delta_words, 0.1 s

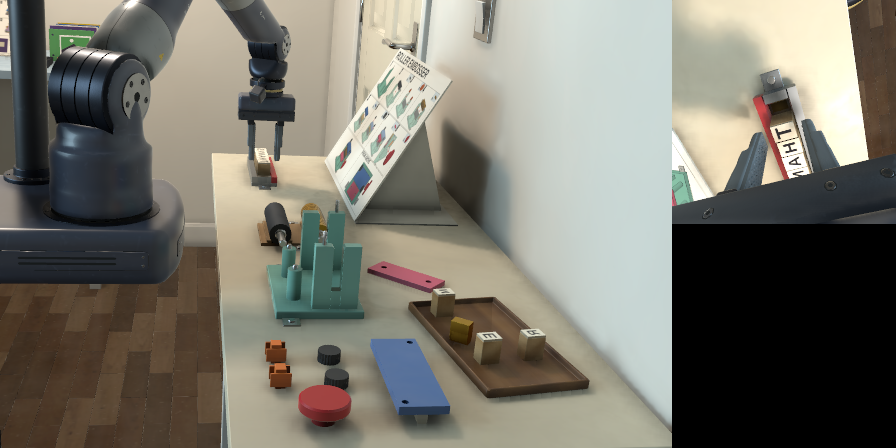R -115 432 1708, 0 100 0, -99 0 -14, 40. Base. Camera 490, 2 32 95, 100 -7 0

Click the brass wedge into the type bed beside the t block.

R right 3 up 45 near 6 cw 1
